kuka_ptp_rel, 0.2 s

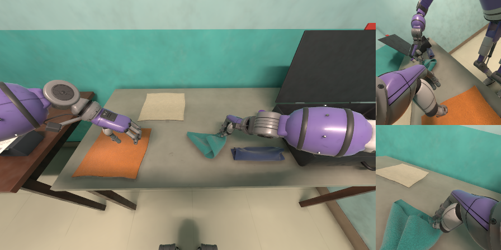R joints 103 58 -106 111 35 -38 88, 516 -159 58, 1 32 -95, 100 0 1, 0, tips 15 36 125, 22 51 126, 2 48 126, -12 47 122. L joints 104 70 -92 104 119 -60 -68, 429 231 123, 0 -2 -100, 0 100 -2, 50, tips 15 -15 124, 21 -79 125, 4 -79 125, -13 -80 122. Torso joints 438. Base. Head 0 49. Camera 162 0 518, 66 0 -75, 0 -100 0

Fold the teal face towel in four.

R: PTP_REL {A1 -0.59, A2 0.97, A3 -0.45, A4 -1.89, A5 1.00, A6 3.24, A7 -1.60}
